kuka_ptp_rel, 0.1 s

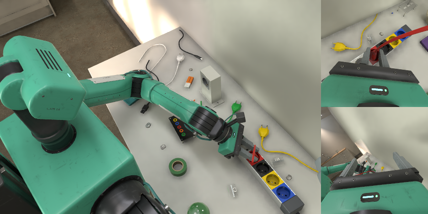R joints 4 48 46 117 -64 76 -12, 453 -451 360, 65 76 -7, 71 -64 -30, 110. L joints 56 8 -78 108 -148 64 36, 496 -207 61, 39 -64 -66, -85 -53 1, 26. Torso joints 570. Camera 62 -488 944, 30 57 -76, 76 -63 -17

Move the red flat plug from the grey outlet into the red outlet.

L: PTP_REL {A1 0.27, A2 0.30, A3 0.18, A4 0.95, A5 0.20, A6 0.84, A7 0.20}
L: GRIP(29.9)
